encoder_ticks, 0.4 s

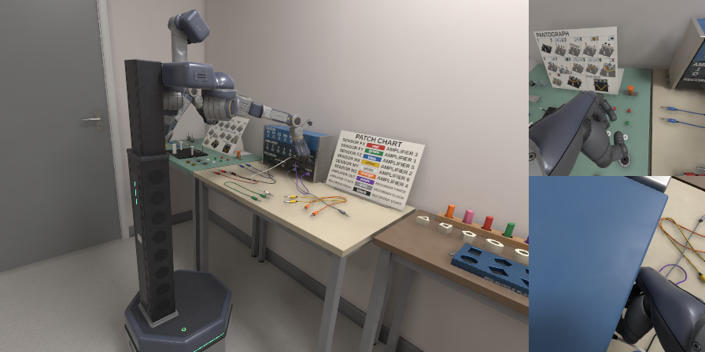R joints -34 87 104 50 -100 -60 85, 679 -125 114, 32 48 -82, 3 -87 -50, 2, tips 15 35 105, 18 59 108, 7 45 63, -10 43 55, -22 42 50. L joints 76 49 -39 108 54 -105 36, 426 398 241, 8 -42 -90, -84 -52 17, 11, tips 17 -29 106, 17 -65 108, 7 -44 74, -10 -40 66, -22 -39 59. Torso joints 615. Base. Camera -509 -1119 496, 65 70 -30, 75 -66 6
1661,3036,3229,2619,906,1369,3010,2,15,35,105,18,59,108,7,45,63,-10,43,55,-22,42,50,2917,2604,1599,3278,2660,856,2460,11,17,-29,106,17,-65,108,7,-44,74,-10,-40,66,-22,-39,59,615,0,0,2048

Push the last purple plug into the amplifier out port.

1601,3098,3224,2745,906,1353,2929,12,17,28,106,18,66,107,7,44,67,-10,41,58,-22,40,54,2839,2537,1498,3389,2619,898,2522,11,17,-29,106,18,-65,107,6,-44,74,-10,-40,66,-21,-39,59,613,0,0,2048
